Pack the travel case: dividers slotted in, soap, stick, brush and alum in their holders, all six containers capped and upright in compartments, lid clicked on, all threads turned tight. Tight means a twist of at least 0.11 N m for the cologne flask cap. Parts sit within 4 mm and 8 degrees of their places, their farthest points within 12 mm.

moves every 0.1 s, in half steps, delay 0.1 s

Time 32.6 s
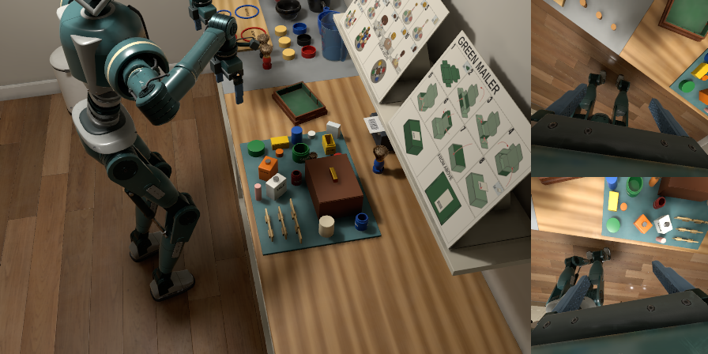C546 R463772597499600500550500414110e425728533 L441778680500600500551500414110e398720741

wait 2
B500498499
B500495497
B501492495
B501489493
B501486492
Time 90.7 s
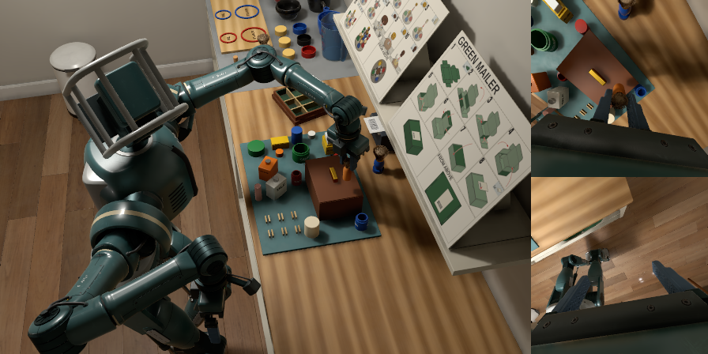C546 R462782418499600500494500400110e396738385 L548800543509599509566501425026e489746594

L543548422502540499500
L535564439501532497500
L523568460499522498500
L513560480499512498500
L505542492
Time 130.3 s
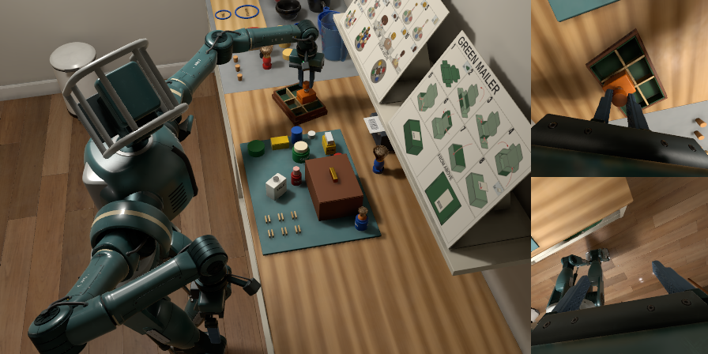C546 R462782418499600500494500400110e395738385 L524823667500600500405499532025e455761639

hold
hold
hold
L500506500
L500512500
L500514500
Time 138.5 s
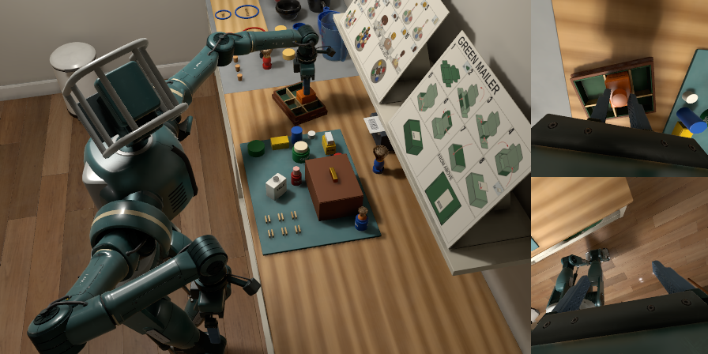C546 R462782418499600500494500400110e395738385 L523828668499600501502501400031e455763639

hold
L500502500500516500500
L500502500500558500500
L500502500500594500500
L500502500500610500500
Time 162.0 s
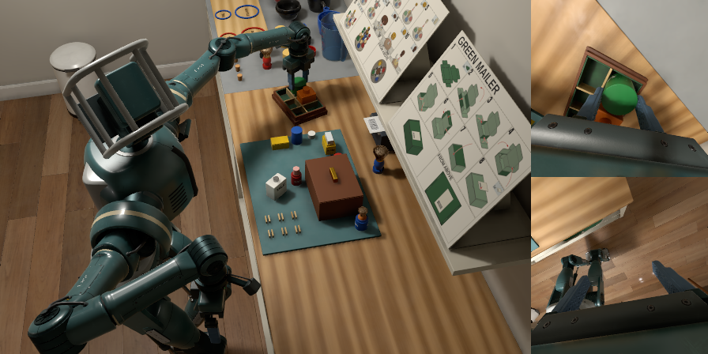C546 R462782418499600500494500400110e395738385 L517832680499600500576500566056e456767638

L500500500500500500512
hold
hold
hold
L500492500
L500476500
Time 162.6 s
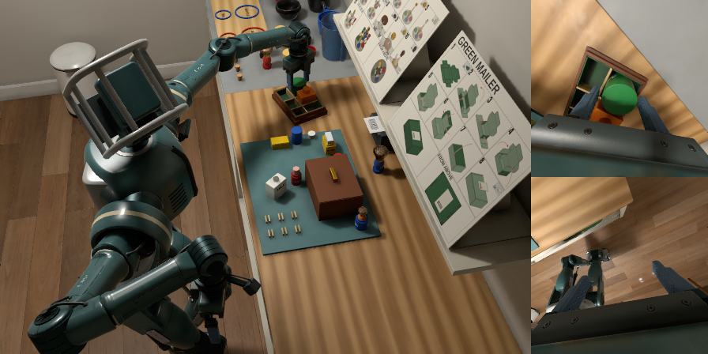C546 R462782418499600500494500400110e395738385 L517832680499600500576500566068e456767638

L499458498500502500500
L499444494500506500500
L494442483500516500500
L488456461500536500500
L483472442500552500500
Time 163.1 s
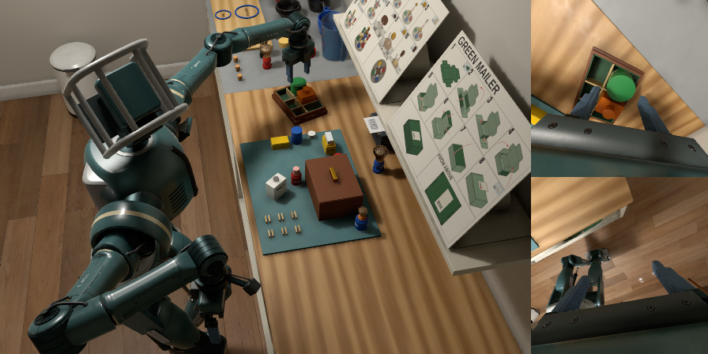C546 R462782418499600500494500400110e395738385 L517821679500600500579500561068e453763640

L481482432500564500500
L479490428500568500500
L479496424501570502500
L479500424501570502500
L480502425498570501500
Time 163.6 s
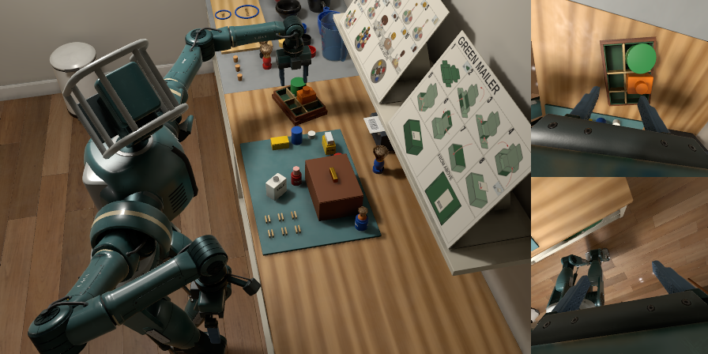C546 R462782418499600500494500400110e395738385 L512816662500600501600500510068e439763646

L478506427498568501500
L479508424498568501500
L480510425498568501500
L480512425498570501500
L478516427498570501500
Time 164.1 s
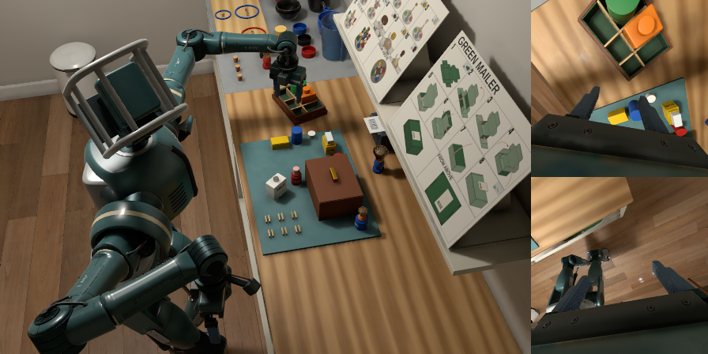C546 R462782418499600500494500400110e395738385 L507818644500600501589501455068e432764647

L478520427500568500500
L479524428501566502500
L480530430499566503500
L485536437498560501500
L486540450498546501500e509498499
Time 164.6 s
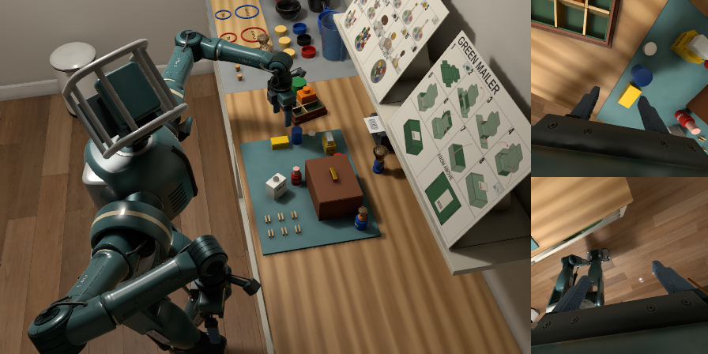C546 R462782418499600500494500400110e395738385 L501824623500600502540502408068e431765647

L490540464500532500500e511498498
L495534480500518500500e509500499
L498524492e506502501
Le501500502
L500502500500500500500
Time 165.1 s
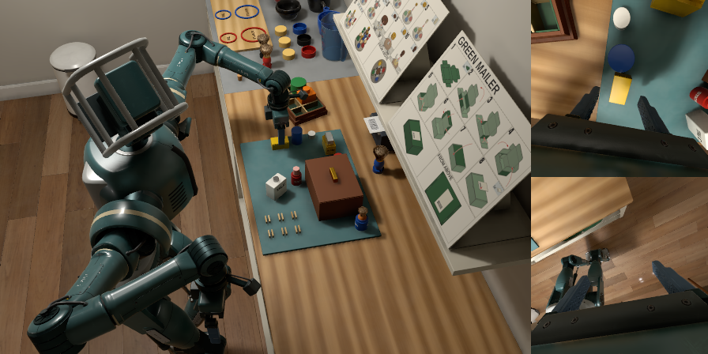C546 R462782418499600500494500400110e395738385 L499833614500600502514502401068e433765647

hold
hold
hold
L501508502499500498479
L501516502
L500528500
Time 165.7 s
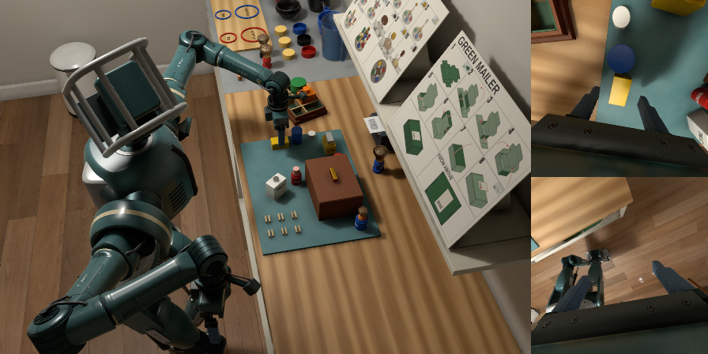C546 R462782418499600500494500400110e395738385 L499834615500600501514501401063e433765647

L499534498498500501500
L499530498
L500520500
hold
hold
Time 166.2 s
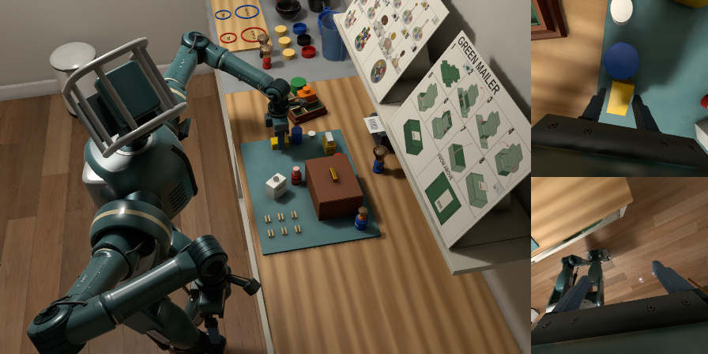C546 R462782418499600500494500400110e395738385 L499841614500600500514500401047e434766647

hold
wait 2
L500500500500500500460
L500500500500500500460
L500500500500500500460
L500500500500500500465
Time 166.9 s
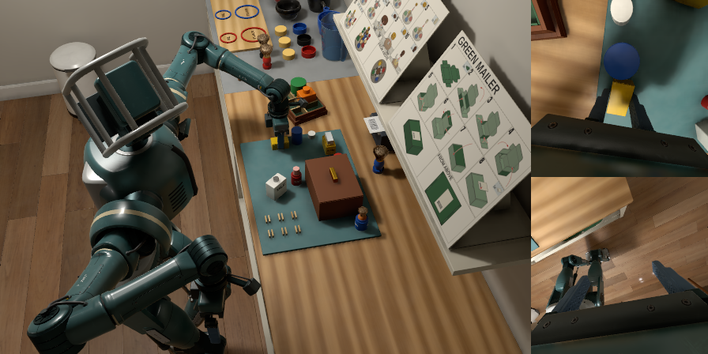C546 R462782418499600500494500400110e395738385 L499841615500600500514500401035e434766647

hold
hold
L500492500
L500478500
L503452501500496500500
L509424499500490500500
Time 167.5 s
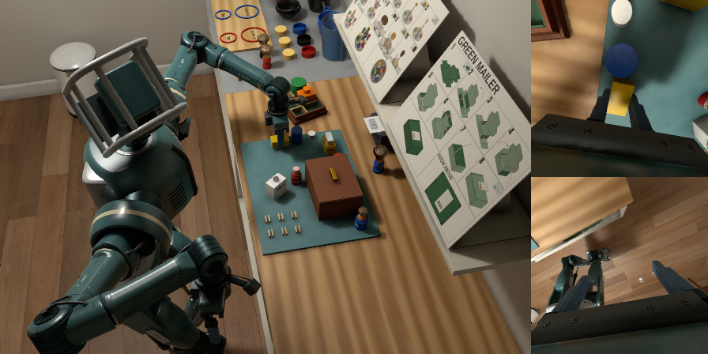C546 R462782418499600500494500400110e395738385 L499837615500600500514500401033e434766647

L520412497500478500500
L536418494500460500500
L551436492500444500500
L560454494501436502500
L563470492500430500500
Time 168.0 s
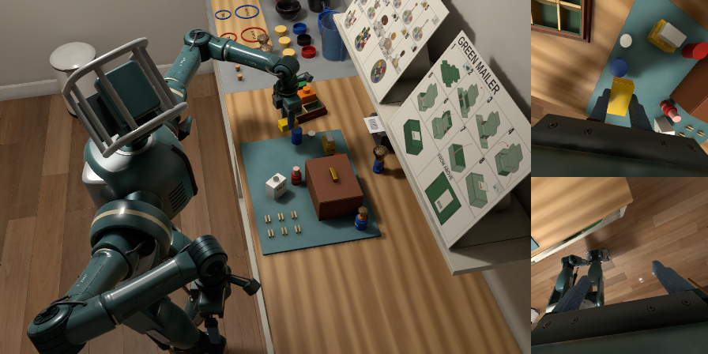C546 R462782418499600500494500400110e395738385 L508818613500600500546500411033e438763646

L566482492500428500500
L566490492500428500500e555486475
L566496492500428500500
L565502491501428497500
L565510491501426497500
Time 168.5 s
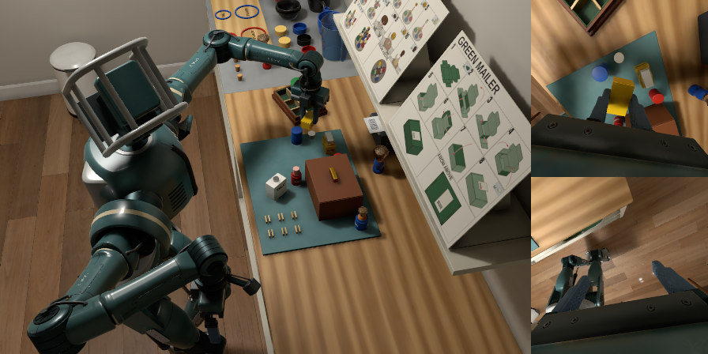C546 R462782418499600500494500400110e395737385 L525814611499600500591501458033e454761639

L561516493502430499500
L555524494500438500500
L542536495500454500500
L526548496499470498500
L513550499501486497500
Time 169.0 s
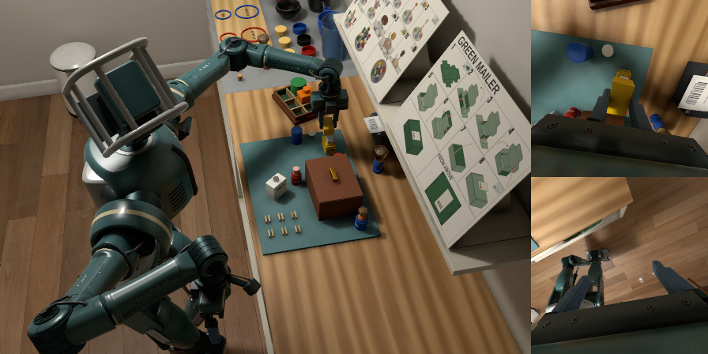C546 R462782418499600500494500400110e395738385 L538821610499600500600501510033e466762631

L504540500
L500522500500500500500
L500508500
L500502500
hold
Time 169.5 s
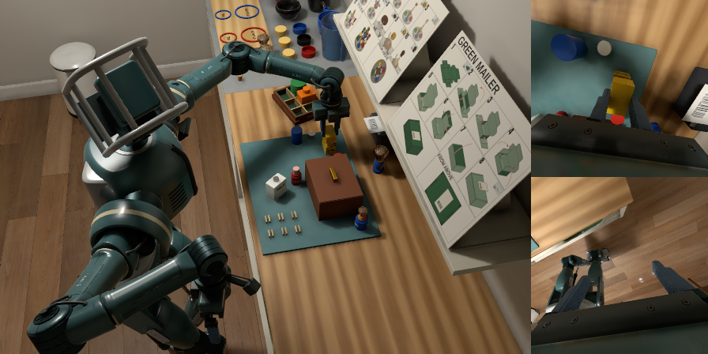C546 R462782418499600500494500400110e395738385 L540828609500600501599500514033e468765630

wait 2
L500504500
L500510500
L500514500
L500514500
L500512500
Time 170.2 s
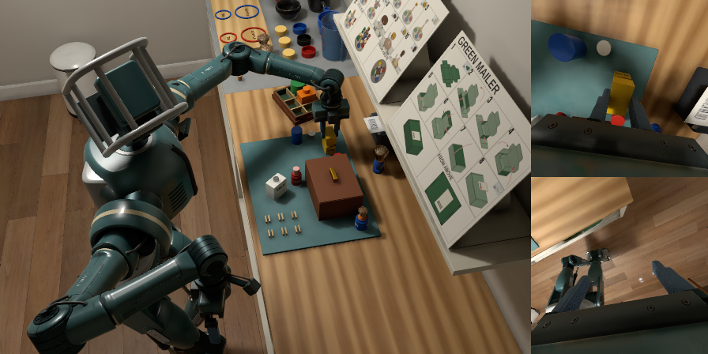C546 R462782418499600500494500400110e395738385 L539830609500600501599500513033e468766630

L500514500
hold
L500514500
hold
hold
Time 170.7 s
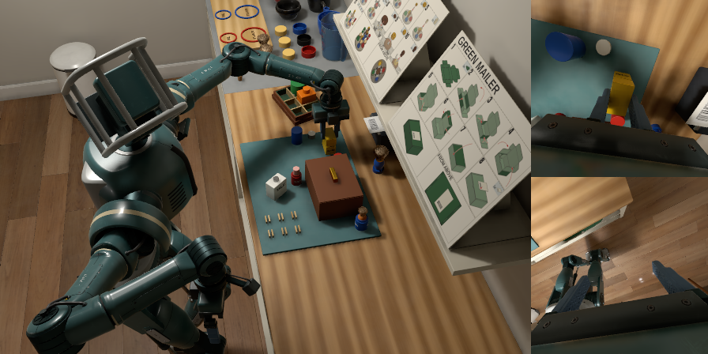C546 R462782418499600501494500400110e395737385 L540830609500600500599500513033e468766630

hold
L498506501
L498498501
L498496501
L499494498
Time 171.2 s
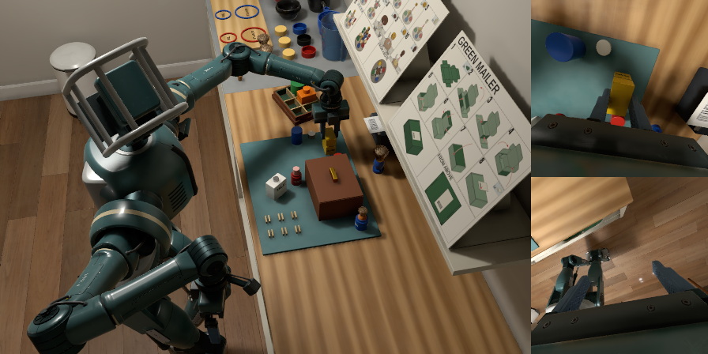C546 R462782418499600500494500400110e395738385 L539830609500600500599500513033e468766630

L501498497
L502506499
L500512500
L500516500
hold
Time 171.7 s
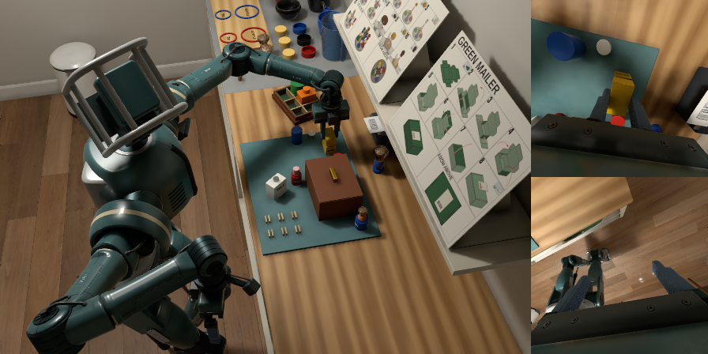C546 R462782418499600501494500400110e395737385 L539830609500600501599499514033e468766630

hold
hold
hold
hold
L499506503
L499498503
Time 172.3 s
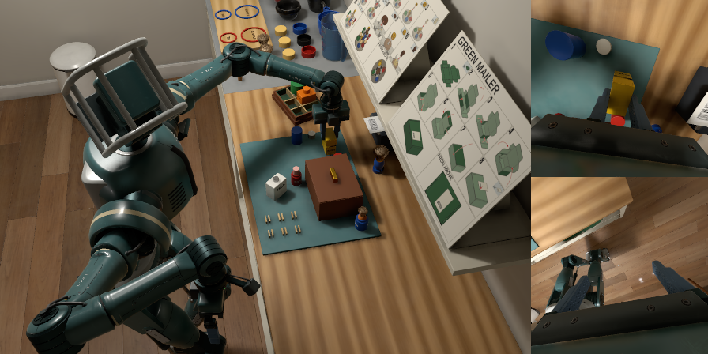C546 R462782418499600501494500400110e395738385 L540830609500600501599500513033e468766630

L499496503
L498494501
L498498501
L500506500
L500512500
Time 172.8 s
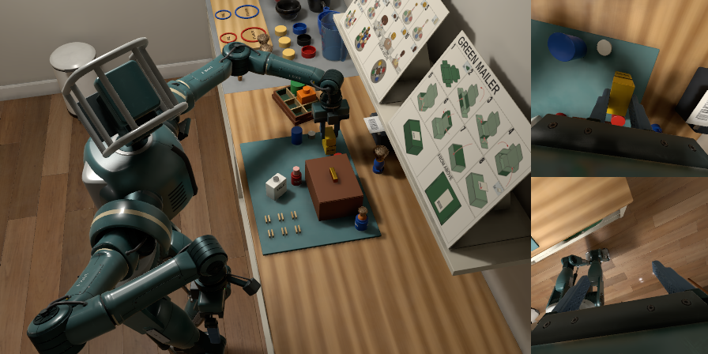C546 R462782418499600500494500400110e395738385 L539830609500600501599500513033e468766630

L500514500e502496499
hold
hold
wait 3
L500506500
L500500500
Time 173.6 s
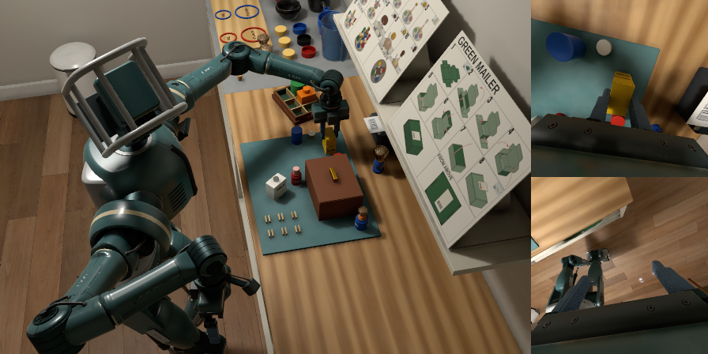C546 R462782418499600501494500400110e395738385 L539830609501600500599499513033e468765630

L500496500
hold
L501500497
L501506497
L500512500
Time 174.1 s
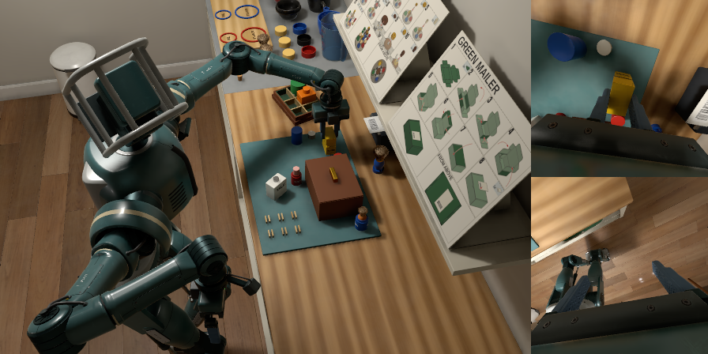C546 R462782418499600500494500400110e395738385 L539830609500600501599500513033e468765630

L498514501
hold
hold
L499514503
hold
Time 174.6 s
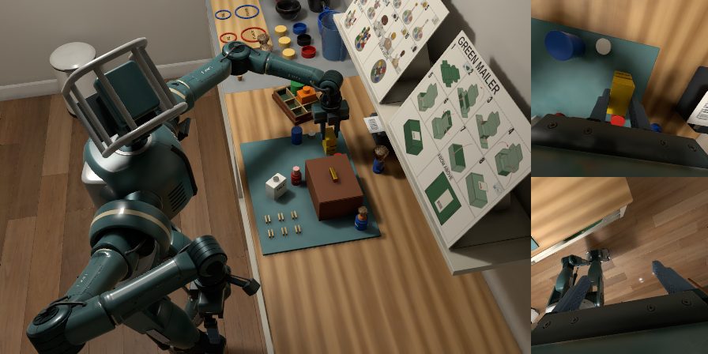C546 R462782418499600500494500400110e395738385 L540830609501600500599499513033e468765630

hold
hold
L498504501
L497494502
L498492501
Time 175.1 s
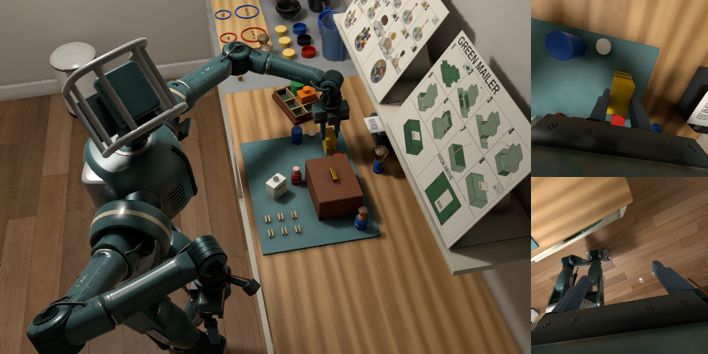C546 R462782418499600500494500400110e395738385 L540830609500600500599500513033e468765630

hold
hold
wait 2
L500500500500498500500
L502502499
L502506499
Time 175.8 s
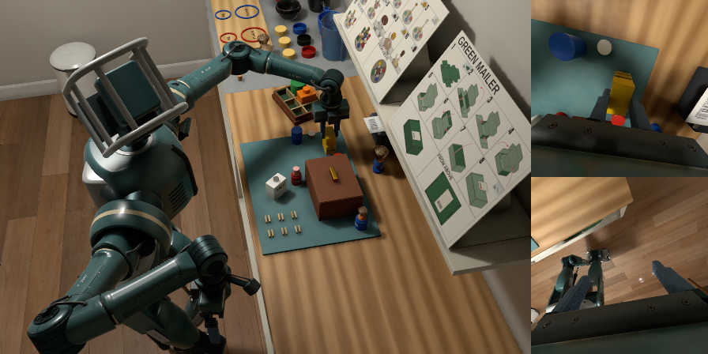C546 R462782418499600500494500400110e395738385 L539829609500600501599500514033e468765630

L500510500
L500512500
L500512500
L500508500
hold
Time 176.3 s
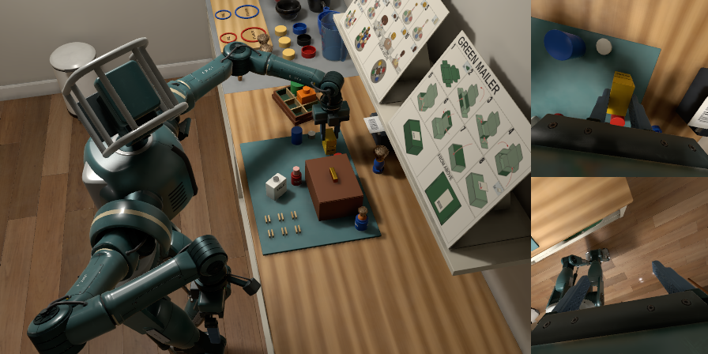C546 R462782418499600500494500400110e395738385 L540831609500600501599500514033e468766630

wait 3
L500512500
L500520500
L498524501
L499528503
hold
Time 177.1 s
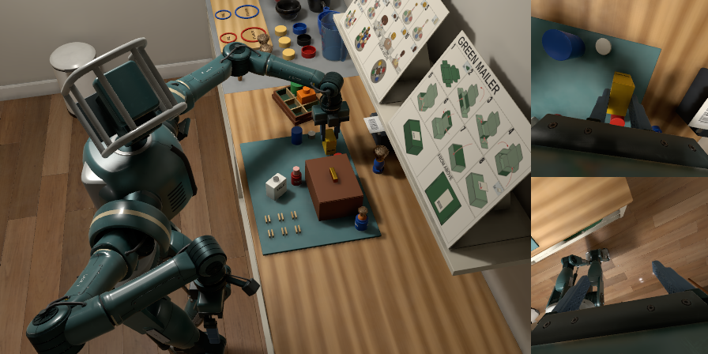C546 R462782418499600501494501400110e395738385 L540832609501600500599499514033e468766630

hold
L498518501
L498510501
L498508501
hold
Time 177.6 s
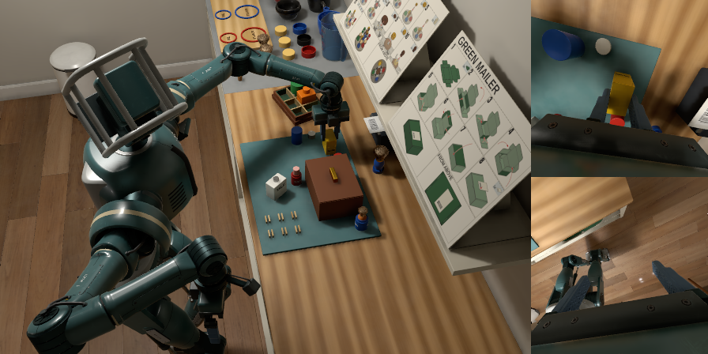C546 R462782418499600500494500400110e395738385 L540832609501600500599499514033e468766630

hold
L500500500500500500500
hold
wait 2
L500502500500500500539
L500506500
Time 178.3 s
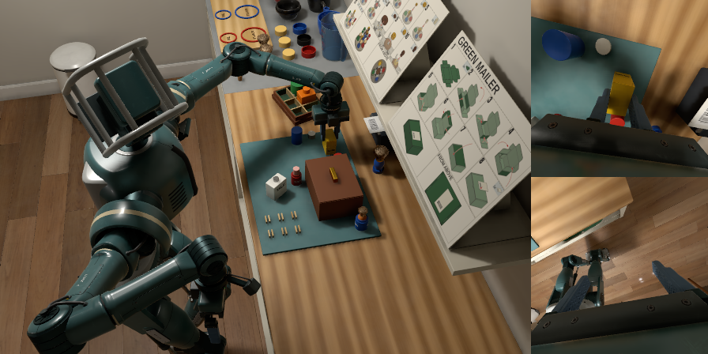C546 R462782418499600500494500400110e395738385 L540832609501600500599499514033e468766630

L500506500501500502500
hold
hold
hold
hold
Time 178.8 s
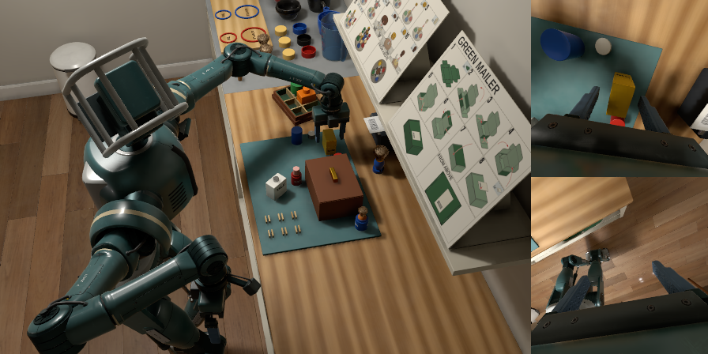C546 R462782418499600500494500400110e395738385 L540833609500600501599500514069e469766629

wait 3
L498492501
L498474501
L500452500500504500500
L502434499500512500500
L502430499500528500500
